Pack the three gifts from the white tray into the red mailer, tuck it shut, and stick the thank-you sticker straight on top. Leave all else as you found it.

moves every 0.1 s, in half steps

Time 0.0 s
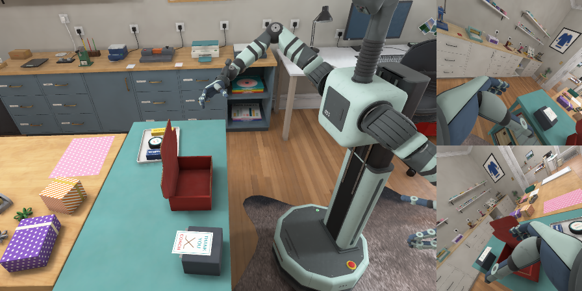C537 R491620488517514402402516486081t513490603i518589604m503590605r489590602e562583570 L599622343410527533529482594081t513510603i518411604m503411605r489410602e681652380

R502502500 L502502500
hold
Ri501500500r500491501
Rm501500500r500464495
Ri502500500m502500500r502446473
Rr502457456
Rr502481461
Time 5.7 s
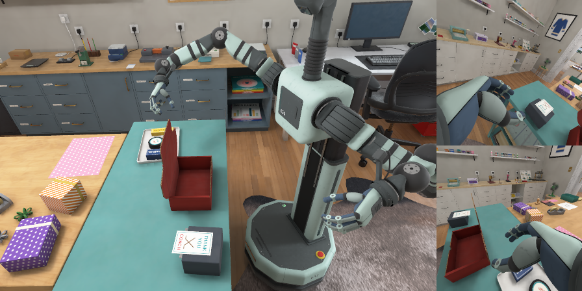C537 R440635496549573452426506433049t513510605i520571606m505571605r492534555e500583556 L560630356416541536534488593037t513486604i518437605m503436605r490436602e652647392

R489534535524478519500m500502500 L468512514493512495500t501487498i500506499m500503499
R489532535524478519500 L468514514494512493500t500499500i500501500m500501500
R489534535524478519500 L466514513496512494500t500499500i500501500
R489534535526478520500 L466514513495512496500t499504501i500498501
R490536533523478521500 L468514514493512495500i500499500
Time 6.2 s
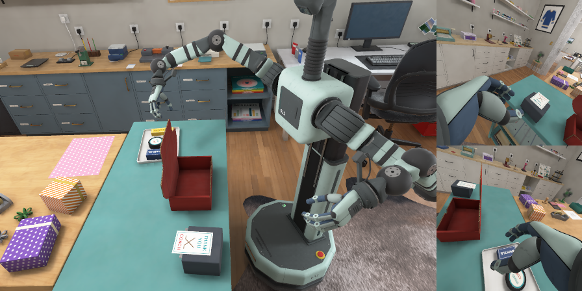C537 R436644506541589480439511421055t513506605i520573606m505573605r492534556e497583549 L550633360423547543544491589031t513482604i518439606m503438605r490438602e649644386

R490534533517478525500 L468512514493512495500
R490534537509478528500 L468512514493512495500
R492536538504478530500 L468514514493512495500
R492536538503478532500 L467514516493512495500
R493536536505478533500 L467512516493512497500
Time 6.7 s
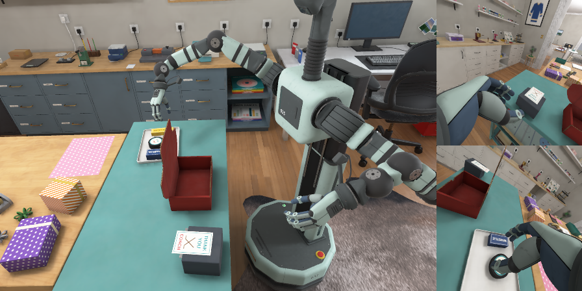C537 R432653515520598493453503412055t513506605i520573606m505573605r492534556e496583547 L542636363430553548553493585032t512483605i518439605m503438605r490438602e645641380

R491536535506478531500 L468514514493512497500
R492536538504478530500 L468514514495512498500
R492538538504478530500 L466514513493512497500
R492538538504478530500 L465514515493510497500
R492538538506478531500 L467512516493512497500
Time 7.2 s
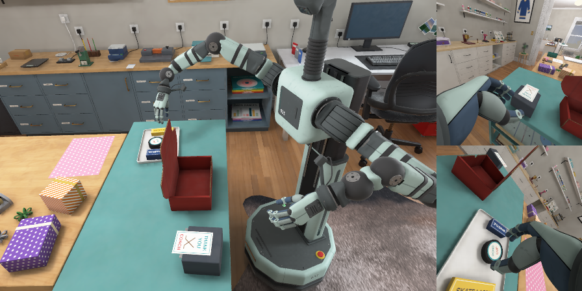C537 R428663526489599499474496403055t513506605i520573606m505573605r492534556e495585547 L532640367438559552563497578032t512483605i518439605m503438605r490438602e640636374

R491538540505478533500 L468512514493512497500
R492536538503478532500 L468514514493512497500
R492538538504478530500 L470514513493510497500
R491538540506478531500 L472512514495510498500
R492538538505478533500 L475510513495508498500
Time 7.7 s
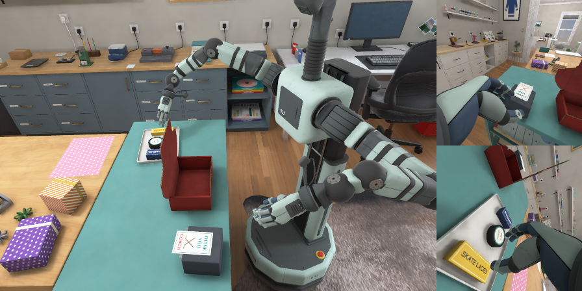C537 R424673536461592499496497400055t513506605i520573606m505573605r492534556e493592550 L524643370446564555570499571032t512483605i518439605m503438605r490438602e633631368

R492536538504478530500 L478510510495508496500
R492534534503480528500 L478510510495508498500
R494528528503484523500 L480510511496508498500
R497518516502492514500 L489506506
R499506506 L497502501498502499500
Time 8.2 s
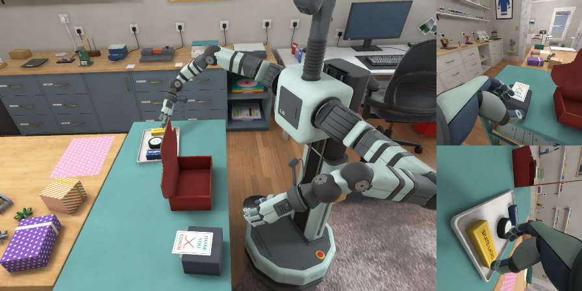C537 R422679543444583495510500400055t513506605i520573606m505573605r492534556e492601556 L519645372450567556574500567032t512483605i518439605m503438605r490438602e628627365

hold
hold
L504502502
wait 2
R501500498
hold
